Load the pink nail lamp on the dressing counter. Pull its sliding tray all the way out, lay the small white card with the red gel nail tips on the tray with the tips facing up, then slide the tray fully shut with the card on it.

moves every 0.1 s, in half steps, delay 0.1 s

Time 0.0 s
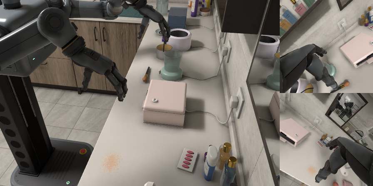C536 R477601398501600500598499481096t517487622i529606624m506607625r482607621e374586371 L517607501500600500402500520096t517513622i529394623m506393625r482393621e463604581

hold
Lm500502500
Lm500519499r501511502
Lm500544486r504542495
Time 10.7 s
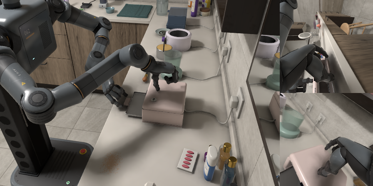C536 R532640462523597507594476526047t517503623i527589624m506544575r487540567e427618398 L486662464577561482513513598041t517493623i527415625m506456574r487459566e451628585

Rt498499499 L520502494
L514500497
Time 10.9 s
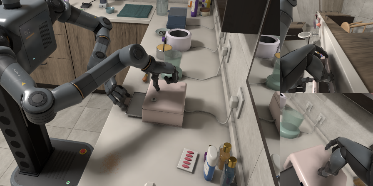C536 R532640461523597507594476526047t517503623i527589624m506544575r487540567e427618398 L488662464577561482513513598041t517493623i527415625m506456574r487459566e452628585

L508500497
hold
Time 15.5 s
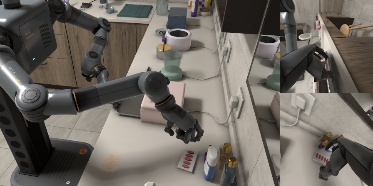C536 R539650393501600500586499450039t517508616i527584618m506544575r487540567e426612395 L479663465577561482512513598027t515484624i526425625m506455563r486457556e449629586

R503512488500504500500 Lt506468491
hold
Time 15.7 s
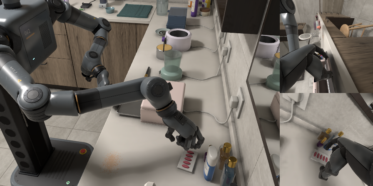C536 R539653390500600500584500446039t517508616i527584618m506544575r487540567e427613396 L479663465577561482512513598027t515484623i526425625m506455563r486457556e449629586

hold
hold
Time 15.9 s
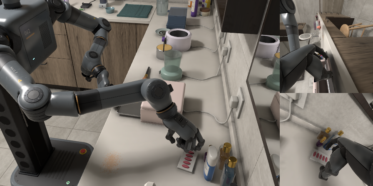C536 R539653390500600500584500446039t517508616i527584618m506544575r487540567e427613396 L479663465577561482512513598027t516484623i526425625m506455563r486457556e449629586

R500512500
R502528500
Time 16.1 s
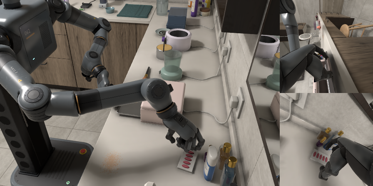C536 R539653390500600500584500446039t517508616i527584618m506544575r487540567e427613396 L479663465577561482512513598027t516484623i526425625m506455563r486457556e449629586

R502542502
R502546502 Lt507467491i497532489
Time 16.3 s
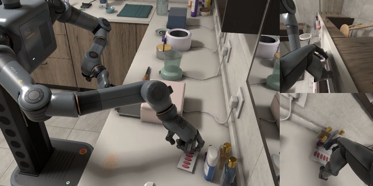C536 R539657390500600500584500446039t517508616i527584618m506544575r487540567e427615397 L479663465577561482512513598027t516484623i526425625m506455563r486457556e449629586

R500542500
R498530500
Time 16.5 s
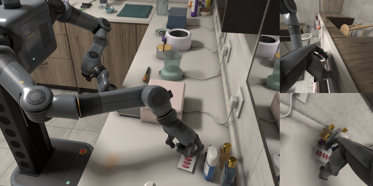C536 R540661390500600500584500446039t517508616i527584618m506544575r487540567e427616397 L479663465577561482513513598027t516484623i526425625m506455563r486457556e449629586

R488516505e489504491
R479506510e481504481
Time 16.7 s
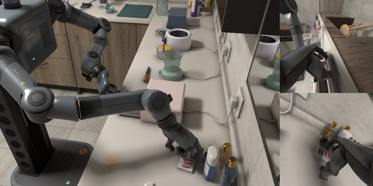C536 R539665390500600500584500446039t517508616i527585618m506544575r487540567e426617397 L479663465577561482513513598027t516484623i526425625m506455563r486457556e449629586

R475502510e476504480
R475500510i500499500
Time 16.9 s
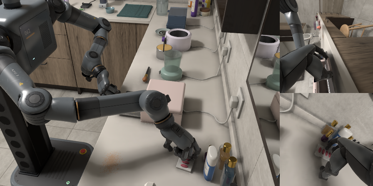C536 R537665391501600500584499446039t517508616i527585617m506544575r487540567e424618395 L479663465577561482513513598027t516484623i526425625m506455563r486457556e449629586

R485492507
R496484502
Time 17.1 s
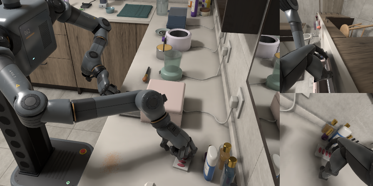C536 R534665392501600500584500446039t517508616i527585618m506544575r487540567e422618393 L479663465577561482513513598027t516484623i526425625m506455563r486457556e449629586

R514480499
R526484498
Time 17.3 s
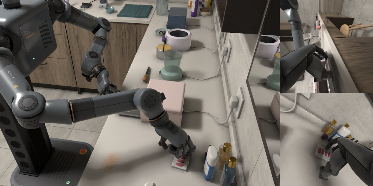C536 R534663392500600500584500446039t517508616i527584618m506544575r487540567e423617394 L479663465577561482513513598027t516484623i526425625m506455563r486457556e449629586

R528490498
R522496498
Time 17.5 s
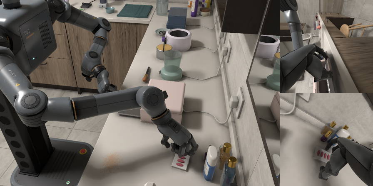C536 R537661392500600500584500446039t517508616i527584618m506544575r487540567e426616396 L479663465577561482513513598027t516484623i526425625m506455563r486457556e449629586

R512498499
R504500500
